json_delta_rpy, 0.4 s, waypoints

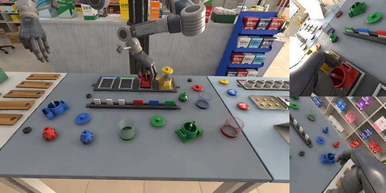R 416 -386 203, 0 1 -100, 94 33 0, 72, tips 15 3 124, 24 90 126, 6 91 125, -10 41 66, -21 39 60. L 356 48 56, -1 1 -100, -43 -90 0, 51, tips 16 -16 124, 23 -82 125, 6 -82 125, -10 -43 56, -22 -42 51. Base. Camera 982 36 445, -77 1 -64, 0 100 2

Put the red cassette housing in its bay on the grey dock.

{"right": {"position": {"x": 0.2, "y": 0.1, "z": 0.2}, "rotation": {"roll": -0.1, "pitch": 0.0, "yaw": -0.4}, "thumb": {"thumb_x": 0.1, "thumb_y": 0.0, "thumb_z": 0.0}, "index": {"index_x": 0.0, "index_y": 0.3, "index_z": -0.2}, "middle": {"middle_x": 0.0, "middle_y": -0.2, "middle_z": 0.0}, "ring": {"ring_x": -0.1, "ring_y": 0.1, "ring_z": 0.4}, "little": {"little_x": -0.4, "little_y": 0.1, "little_z": 0.3}}, "left": {"position": {"x": 0.0, "y": -2.0, "z": -10.0}, "rotation": {"roll": 0.0, "pitch": 0.4, "yaw": -0.1}, "grip": 0.38, "thumb": {"thumb_x": 0.8, "thumb_y": -21.8, "thumb_z": -4.6}, "index": {"index_x": -0.2, "index_y": 11.0, "index_z": -0.9}, "middle": {"middle_x": 0.0, "middle_y": 11.9, "middle_z": -2.1}, "ring": {"ring_x": 0.6, "ring_y": 1.3, "ring_z": 0.1}, "little": {"little_x": 0.5, "little_y": 0.4, "little_z": 0.4}}, "base": {"forward": 0.2, "left": 0.1, "turn_left": 0.0}}
